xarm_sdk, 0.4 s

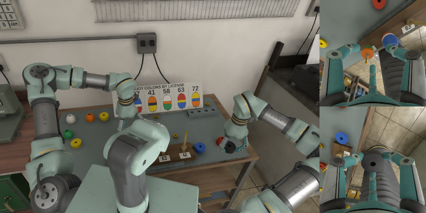R 450 -277 228, 0 0 -100, -96 -28 0, 48, tips 0 -32 146, 28 16 146, -28 16 146. L 452 176 228, 0 0 -100, 33 -94 0, 69, tips 0 42 146, 37 -21 146, -37 -21 146. Base. Camera -157 -84 890, 76 15 -63, 21 -98 3
right.set_servo_cartesian([450.2, -277.4, 227.6, -179.8, 0.1, -73.5])
right.set_gripper_position(290)
right.move_thumb(0.0, -31.7, 146.0)
right.move_index(28.4, 16.2, 145.9)
right.move_middle(-27.9, 16.1, 146.2)
left.set_servo_cartesian([452.0, 175.6, 228.4, -179.8, 0.1, 19.5])
left.set_gripper_position(410)
left.move_thumb(0.0, 42.1, 146.2)
left.move_index(36.7, -21.0, 146.5)
left.move_middle(-36.8, -21.4, 146.1)
base.move(0.0, 0.0, 0.0)

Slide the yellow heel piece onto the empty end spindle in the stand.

right.set_servo_cartesian([450.4, -276.5, 227.8, -179.9, 0.1, -73.5])
right.set_gripper_position(197)
right.move_thumb(0.0, -12.6, 139.0)
right.move_index(4.4, 3.1, 134.9)
right.move_middle(-3.8, 1.2, 135.2)
left.set_servo_cartesian([452.2, 176.4, 228.2, -179.8, 0.1, 19.5])
left.set_gripper_position(408)
left.move_thumb(0.0, 41.8, 146.1)
left.move_index(36.4, -21.3, 146.4)
left.move_middle(-36.5, -21.2, 146.1)
base.move(-3.2, 54.2, -11.6)
